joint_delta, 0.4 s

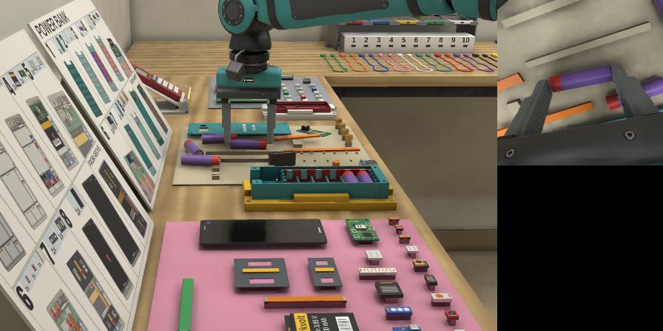R joints 28 30 70 0 80 53, 845 -419 849, 0 0 -100, 99 15 0, 65. Camera 606 818 1208, 18 -93 -31, -98 -19 1

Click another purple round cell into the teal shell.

R499499494498506501489
